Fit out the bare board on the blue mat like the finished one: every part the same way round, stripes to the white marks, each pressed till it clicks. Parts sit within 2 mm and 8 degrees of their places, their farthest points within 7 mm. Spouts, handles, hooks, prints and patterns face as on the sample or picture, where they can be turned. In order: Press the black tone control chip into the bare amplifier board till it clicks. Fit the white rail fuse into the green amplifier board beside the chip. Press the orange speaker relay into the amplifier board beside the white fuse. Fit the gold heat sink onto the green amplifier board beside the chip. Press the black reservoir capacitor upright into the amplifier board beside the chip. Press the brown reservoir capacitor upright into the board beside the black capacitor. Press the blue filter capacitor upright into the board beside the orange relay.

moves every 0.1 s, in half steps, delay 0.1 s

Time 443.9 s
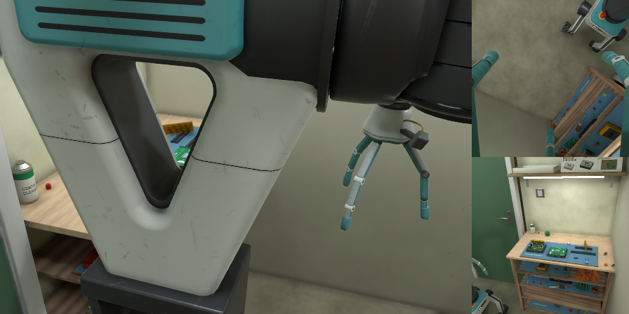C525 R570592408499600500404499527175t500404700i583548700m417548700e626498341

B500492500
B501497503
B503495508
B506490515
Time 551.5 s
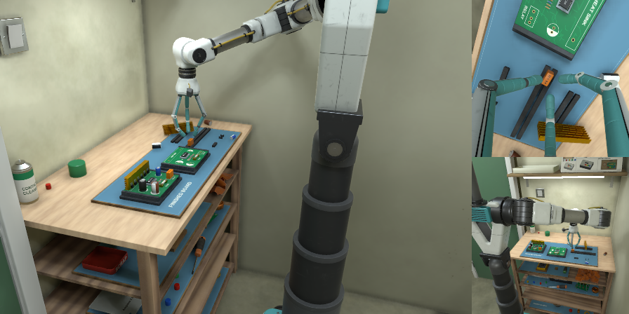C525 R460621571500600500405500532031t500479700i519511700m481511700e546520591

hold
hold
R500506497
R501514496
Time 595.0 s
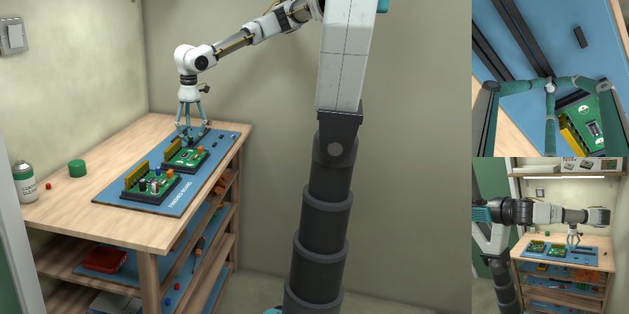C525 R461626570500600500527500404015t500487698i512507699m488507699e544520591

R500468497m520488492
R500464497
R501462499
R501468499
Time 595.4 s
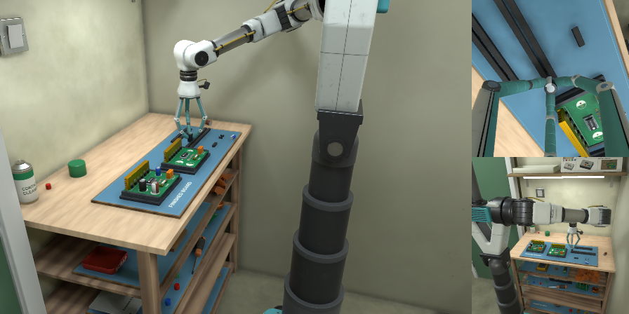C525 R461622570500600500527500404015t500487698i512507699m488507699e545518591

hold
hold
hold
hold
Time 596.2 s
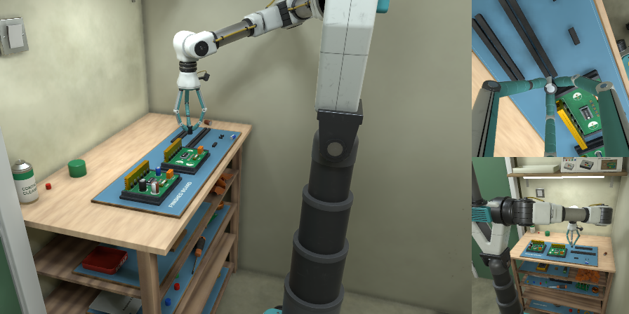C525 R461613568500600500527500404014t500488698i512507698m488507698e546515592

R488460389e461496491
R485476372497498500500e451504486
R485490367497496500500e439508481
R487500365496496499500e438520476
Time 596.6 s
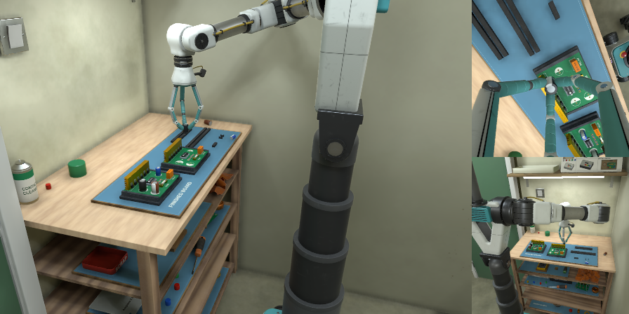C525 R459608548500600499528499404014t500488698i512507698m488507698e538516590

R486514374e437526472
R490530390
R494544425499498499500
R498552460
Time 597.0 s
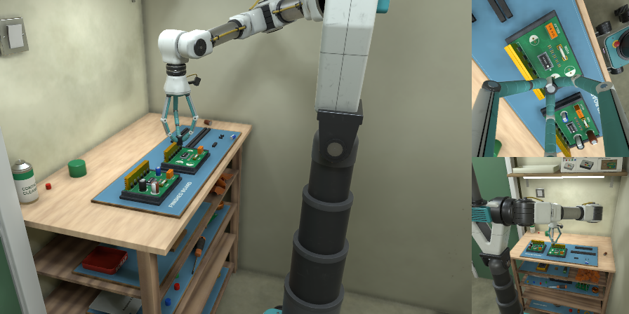C525 R457611530501600498529498404014t500488698i512507698m488507698e529519586

R500548486
R501540496499500501500
R501524499
hold
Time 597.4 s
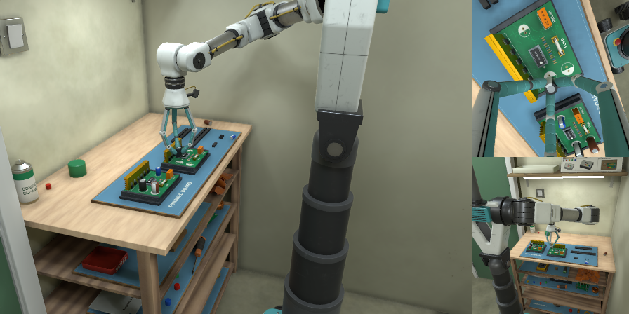C525 R457619527502600497530497405014t500488698i512507698m488507698e526524583

hold
R503498497
hold
hold
R501500499499502501500
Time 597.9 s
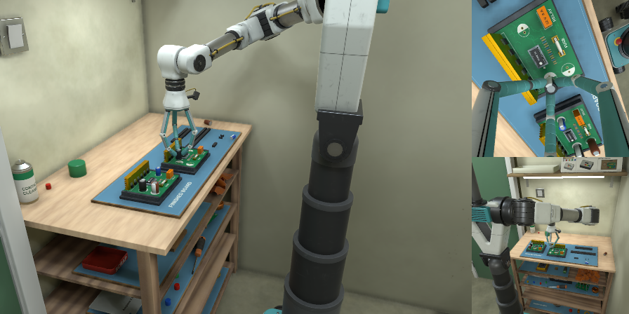C525 R457620527501600497530497405014t500488698i512507698m488507698e526525583

R501502499499504501500t500525490i463481480m537480480
R504504499497506503500
R504504499497506503500
hold
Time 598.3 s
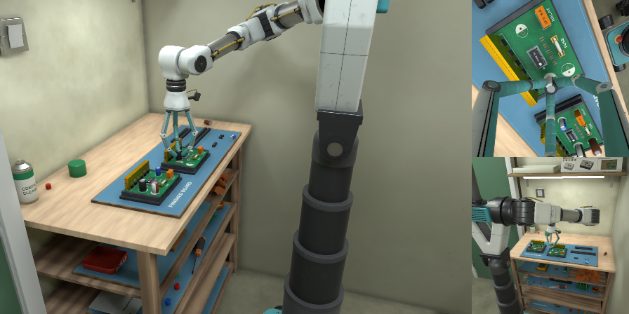C525 R457621527500600496528496404014t500488698i512507698m488507698e527525583

hold
hold
hold
R503500497500498503500
R501502496
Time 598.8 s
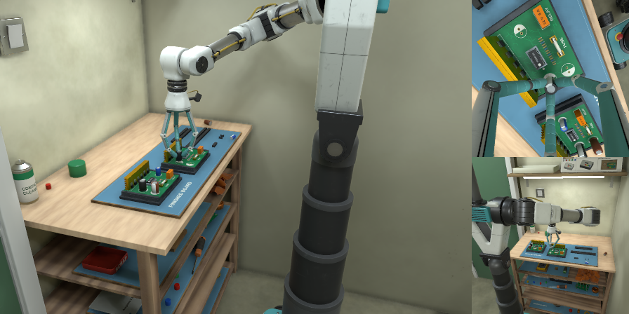C525 R457621527500600495526495404014t500488698i512507698m488507698e528525584

R500504497
R500504497
R500506497
R501508499
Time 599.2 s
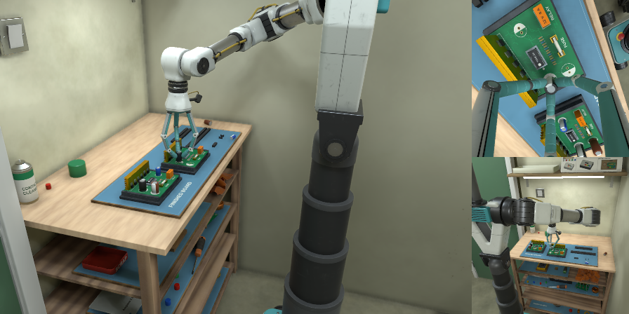C525 R457622527499600495527495404014t500488698i512507698m488507698e529526584

R503510497
R503512497
R503514497t500524491i464481481
R503516497
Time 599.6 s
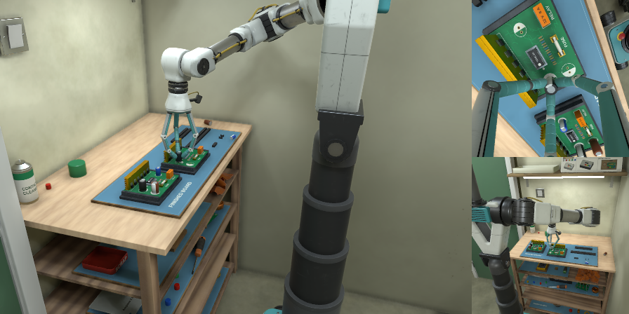C525 R457622527498600495527496404014t500488697i512507698m488508698e529526584

R504518499499500499500
R499498499500500500500
R501498499t500526489i465479482m535479481
R501500499500500500500
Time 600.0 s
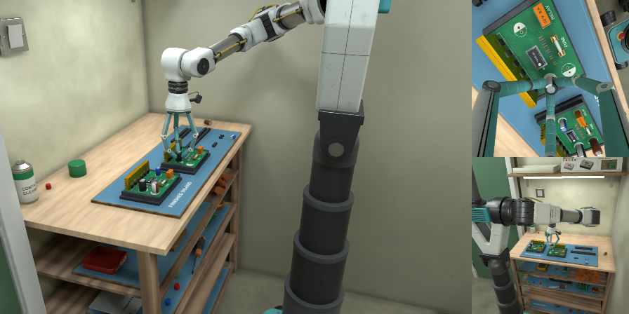C525 R457622527498600495527495404014t500488697i512507698m488507698e529526584

hold
hold
hold
hold
Rt500531486i459477477m541476477
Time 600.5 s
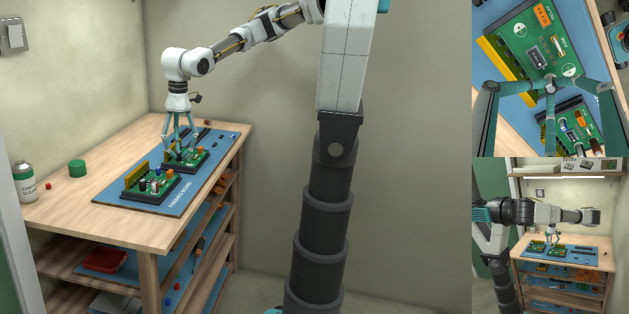C525 R457622527498600495527495404014t500488697i512507698m488507698e529526584

R503504497i458476476m542476476
R503506497t500532485m543475475
R503510497i458476475
R503512497
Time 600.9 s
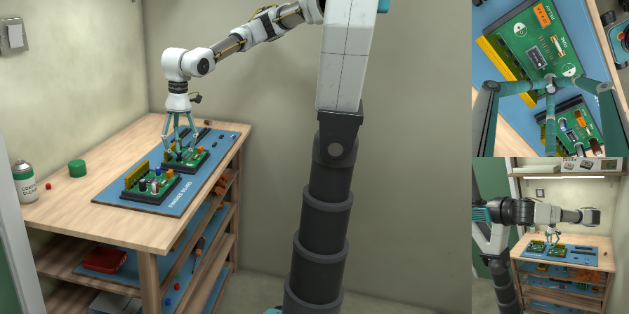C525 R457622527498600495528495404014t500488697i512507698m488507698e529526584

R503514497t500531486
R503518497
R503520497
R504520499
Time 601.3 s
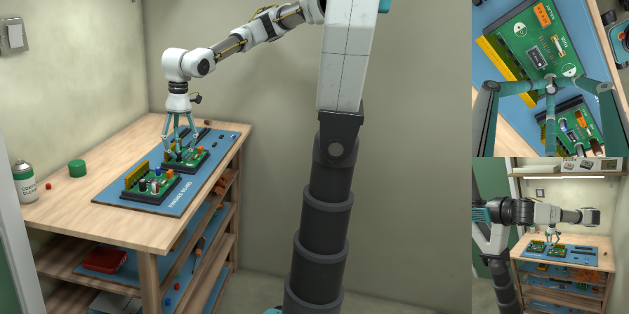C525 R457623527498600495528495404014t500489697i512507698m488508698e529526584

hold
R506520497
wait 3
R506514497
R504510499
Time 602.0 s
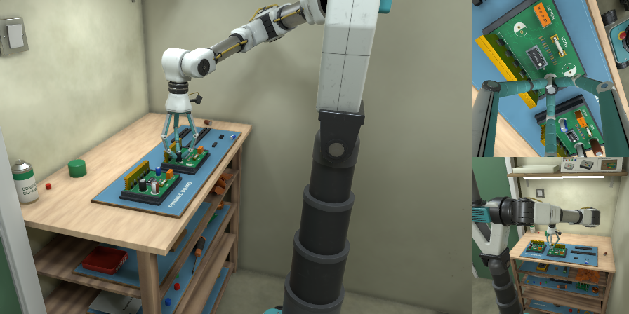C525 R457623527497600495528495404014t500489697i512507698m488508698e529526584

R503506497
R503502497
R504500499
hold
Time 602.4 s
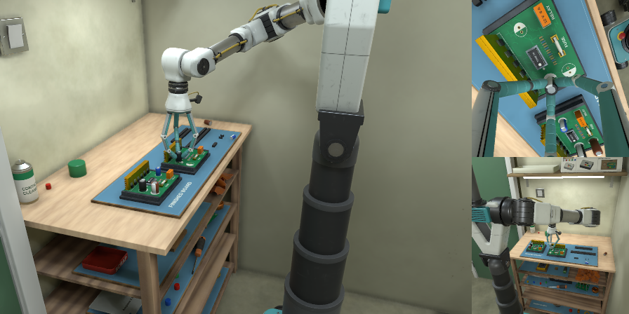C525 R457622527498600495527495404014t500489697i512507698m488508698e529526584

hold
R503502500
hold
R503504500
R503506497
R503508497
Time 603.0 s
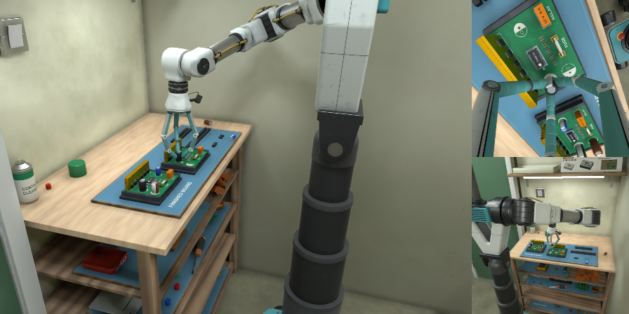C525 R457622527498600494528495404014t500489697i512507698m488508698e529526584

R503510497
R504512499
R504514499
R504518499
R504520499
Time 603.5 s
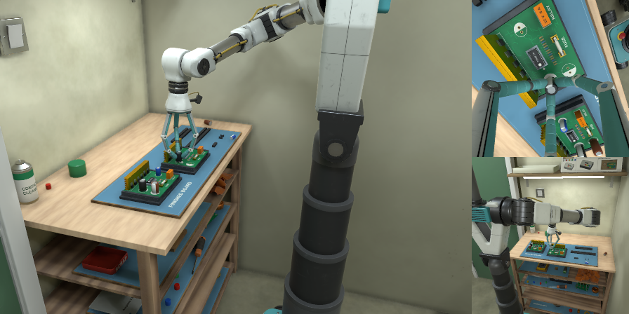C525 R457622527498600495528495404014t500489697i512507698m488508698e529526584

R506522497
hold
R506522497
hold
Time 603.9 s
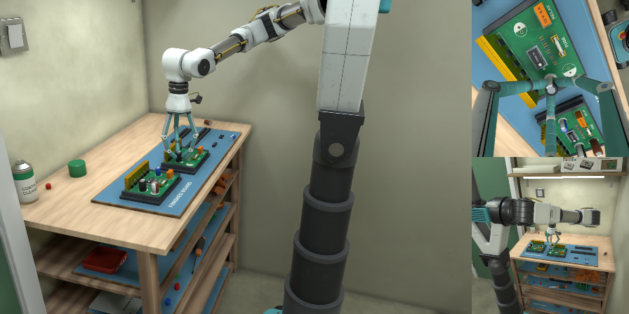C525 R457623527497600495528495404014t500489697i512507698m488508698e529527584

hold
R506524497t500532486i456474475m544474474
R506526497t500533485i455474474m545473473
R506528497
R506528497
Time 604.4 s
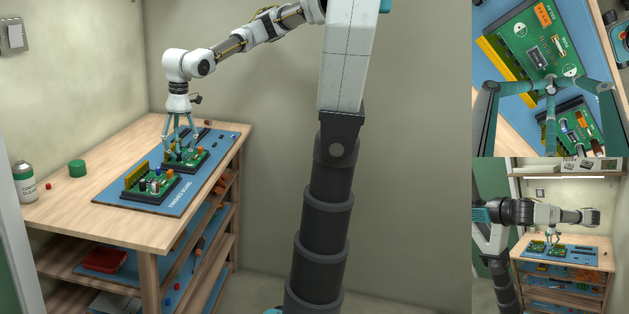C525 R457623527497600495527496404013t500489696i512507698m488508698e529527584

R506528497
hold
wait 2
R506516497t500531486i456475475m543474474
R506506497t500530487i458476476m542475476
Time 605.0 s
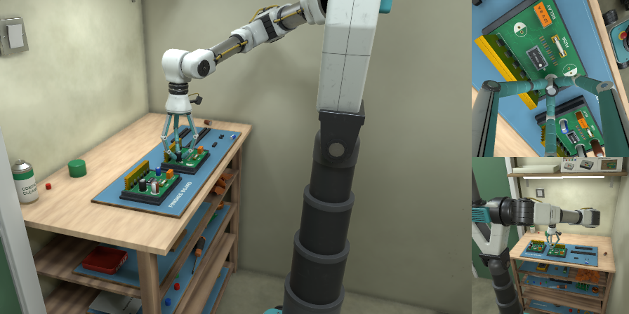C525 R457623527497600495527496404013t500490696i512507698m488508698e529527583

R504498499t500529487i459477477m541476476
R503494497t500528488i459477478m540476477
R503494497
Ri460478478m539477478
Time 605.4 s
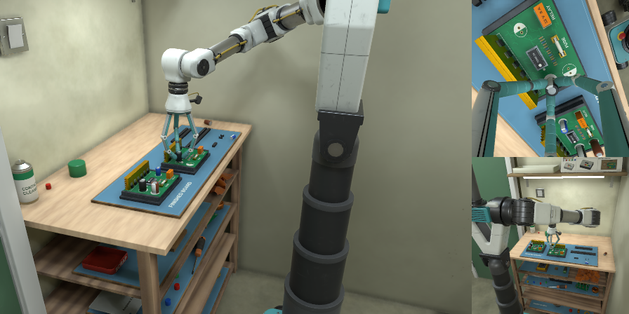C525 R457623527498600494527495404014t500489696i513507698m488508698e529527584

hold
hold
R501496499t500527489
Rm538477479
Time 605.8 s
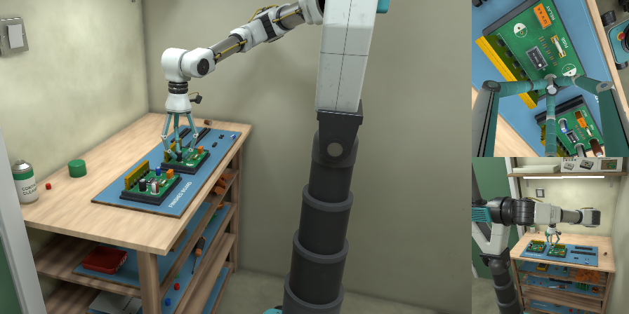C525 R457623527498600495527495404014t500490696i513507699m488508698e529526584

hold
Ri460478478
Rt500530486i456476474m542475475
R501500499t500531486i455475473m543474474
hold
R501502499
R501504499
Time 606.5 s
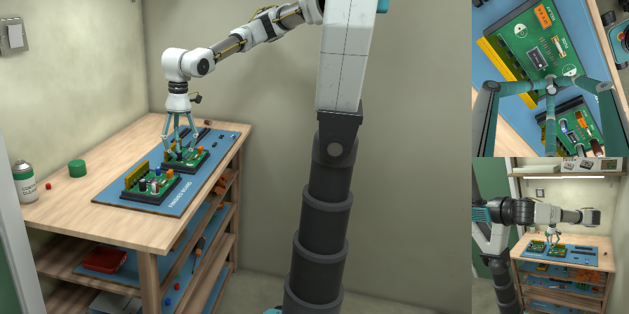C525 R457623527498600495527495404013t500489696i513506698m488508698e529526584

R501506499
R501508496
R501508496
R503510497
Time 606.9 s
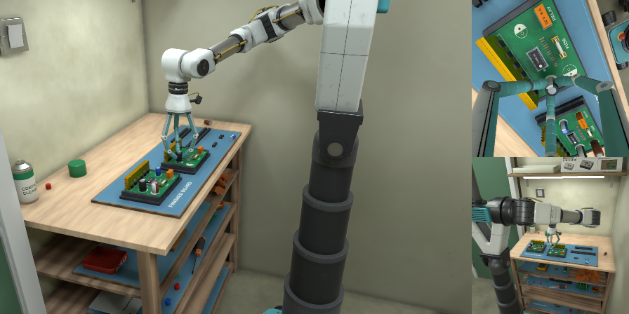C525 R457623527498600495527495404013t500489696i513506698m488508698e529527584

R503512497
R503512497
hold
hold
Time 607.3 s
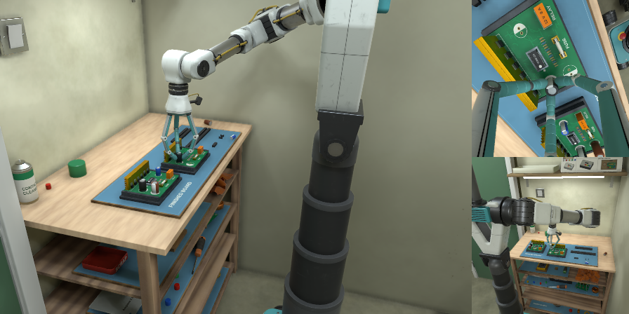C525 R457624527498600495527495404013t500489696i513506698m488508698e529527583

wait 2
R503502497t500516494i475487489m523486490
R503500497t500501500i500500501m500500501
R503498497t500499500i501500500m499500500
R503498497t500499500i501501500m499501500
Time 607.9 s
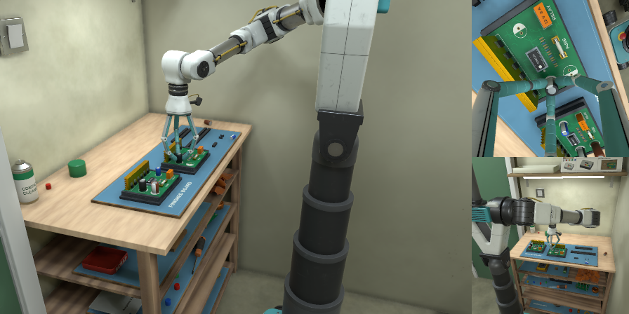C525 R457624527498600495527495404016t500488697i514507699m487508699e529527583

R503496497t500498499i501500499m499500499
R503494497t500499500
R503484497
R501476496
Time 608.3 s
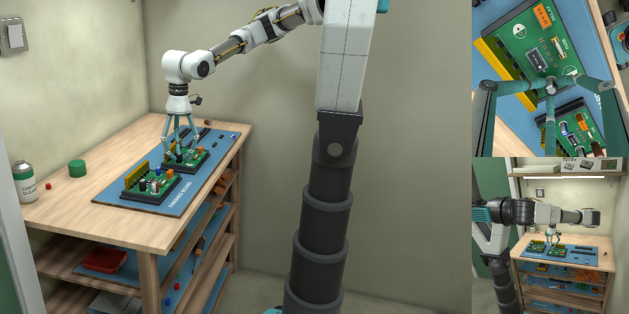C525 R457624527498600495527495404020t500486697i515507698m485509699e529527584

R500464497m501500500
R500458497
R501466499
Rt500498501i501502501m499501501
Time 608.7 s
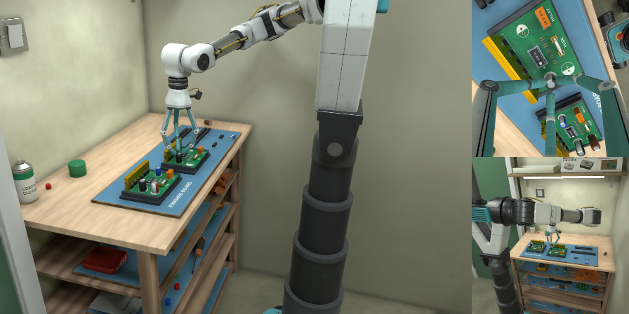C525 R457618527498600495527495404020t500486697i515507698m485509699e530525584

Rt500496502i502502501m498501501
Rt500495502
Rm498500500
Ri501501500
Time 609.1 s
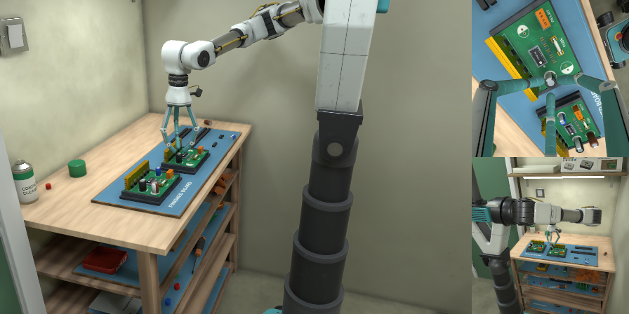C525 R457617527498600495527495404026t500481699i517509699m484510700e530524585

R500490497t500495500i504503500m496502500
R501478499
R503468511500508500500m497502500
R507468533501524499500
R513476560501544499500e541476522
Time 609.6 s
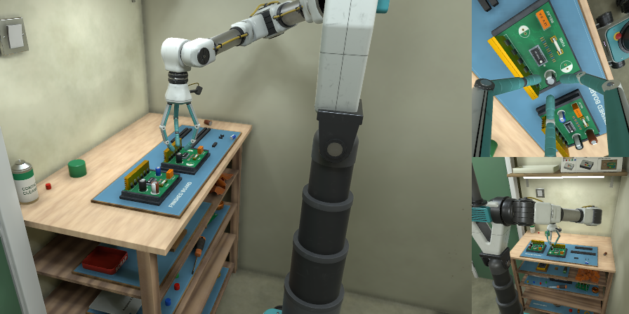C525 R457615528498600495526495404035t500476699i521512699m480512700e530523585

R518488585501560499500
R522498604501572499500
R524502614503578500500
R524502616503582500500
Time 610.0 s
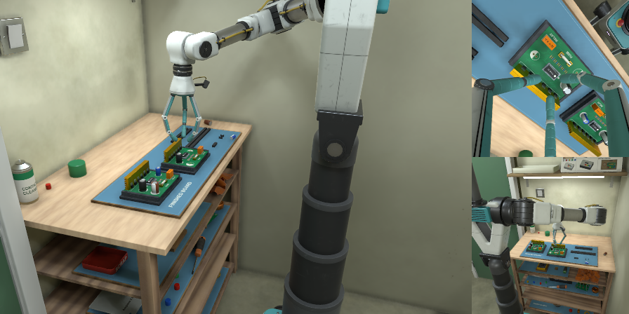C525 R459612541498600496495496400036t500476699i521512699m479512700e539520589

R524500616503582500500
R522498615501582501500
R525498615501582501500
R525498615501582501500e552478511
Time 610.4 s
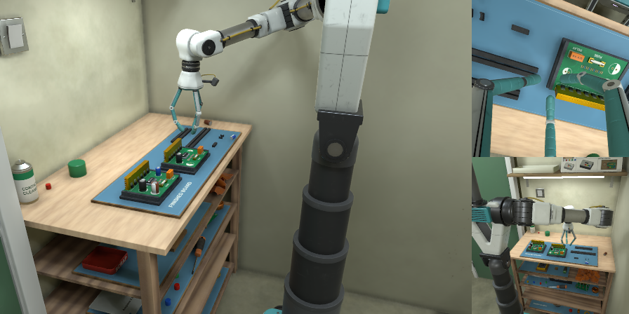C525 R463613562496600498449497414036t500476699i521512699m479512700e550518592

R525498615500580503500
R524496616501580504500
R524498616501580504500
R525498615501582504500
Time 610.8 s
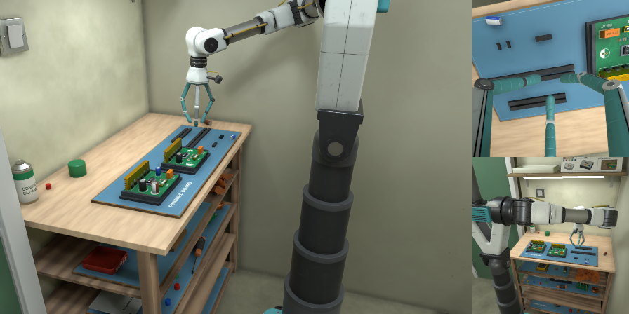C525 R467613585494600501412495453036t500476699i521512699m479512700e560514594

R524500614501582504500
R524506614500582506500
R522516615500582506500
R524528616498580507500
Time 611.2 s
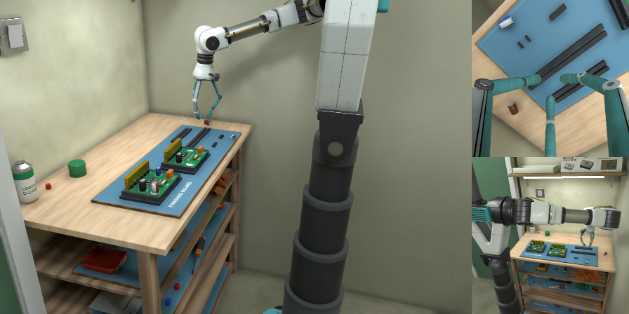C525 R470614603493600504400493495036t500476699i521512699m479512700e563513595

R525540615498580507500
R524552611498578507500e480516497
R522566604498574507500
R517558581500556506500
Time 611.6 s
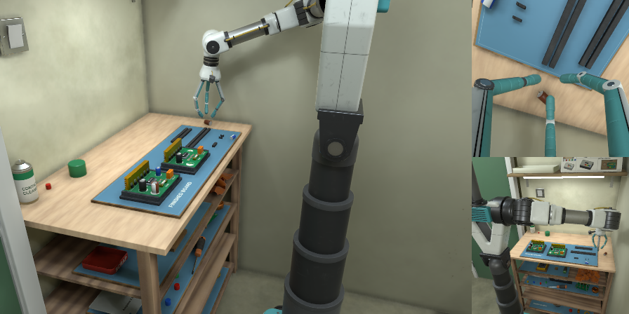C525 R474620623492600505410490542036t500476699i521512699m479512700e563515594

R512538544501532504500
hold
R503500500
hold
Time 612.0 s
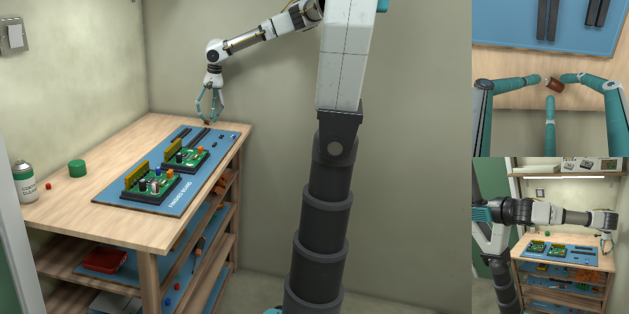C525 R475628634491599507423488563036t500476699i521512699m479512700e559518594

hold
R501504496500502500500
R503510497500504500500
R503516497
